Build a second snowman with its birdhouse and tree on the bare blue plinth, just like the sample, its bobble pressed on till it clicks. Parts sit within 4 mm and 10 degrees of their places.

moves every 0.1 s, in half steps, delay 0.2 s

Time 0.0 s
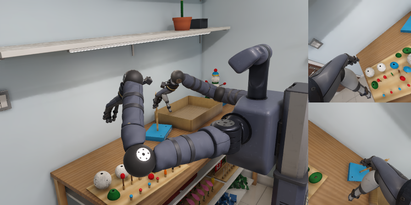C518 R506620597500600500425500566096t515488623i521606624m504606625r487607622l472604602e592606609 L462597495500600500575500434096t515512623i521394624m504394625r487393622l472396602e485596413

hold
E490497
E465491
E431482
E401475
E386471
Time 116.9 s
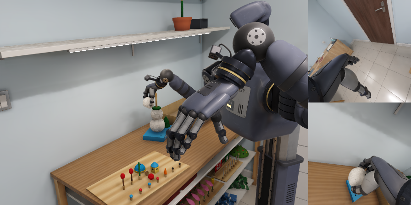C518 R487609606473596506459483589058t515509625i521581625m503583625r487576621l472591609e571618595 L520560366500600500595500532096t515512623i521394624m504394625r487393622l472396602e602558346

R533462590502518499500e503478520
R534468592500518500500e502482516
R536472594500518500500e501484512
R535476588502518499500e501484512
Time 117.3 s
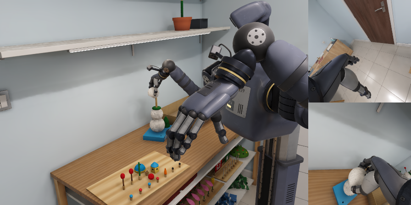C518 R494599625475596509471483594058t515509625i521581625m503583625r487576621l472591609e571614598 L520560366500600500595500533096t515512623i521394624m504394625r487393622l472396602e602558346

R521486563502514499500e501488510
R508496535502510499500
R499500513
R499500502
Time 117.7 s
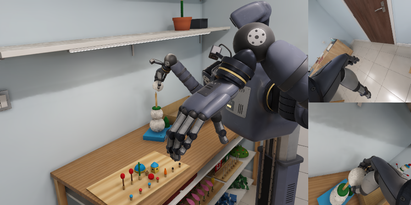C518 R501595643476596512482484597058t515508625i521580625m503582625r487575621l472591609e571611601 L520560366500600500595500533096t515512623i521394624m504394625r487393622l472396602e602558346

hold
Rt499521498m501494499l500499500
hold
hold
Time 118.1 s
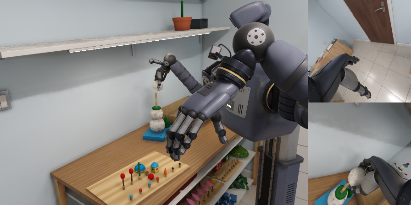C518 R501594645477596513484483597058t515508625i521580625m503582625r487575621l472591609e571610601 L520560366500600500595500533096t515512623i521394624m504394625r487393622l472396602e602558346

Rt501521498r500499500l500498501
hold
hold
Rl500501500
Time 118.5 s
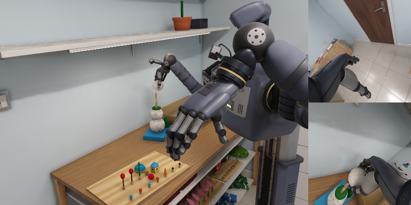C518 R501595645477596513484483597058t514508625i521580625m504583625r487576621l472589609e571610601 L520560366500600500595500532096t515512623i521394624m504394625r487393622l472396602e602558346

hold
L500498500
Re505498495 L500492500e500492500
L500486500e500486500
R500502500e510492491 L500482500e502480499
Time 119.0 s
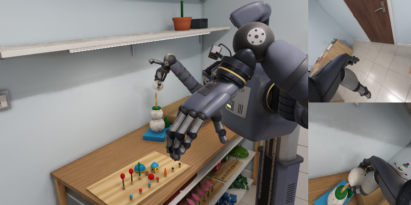C518 R501595645477596513484483597058t514508625i521580625m504583625r487576621l472588610e571610601 L520559366500600500595500533096t515512623i521394624m504394625r487393622l472396602e602558346

Re512490490 L500478500e502476499
Re513486488 L500472500e502470499
Re515484486 L500468500e502468499
Re516482483 L502464499e500464500
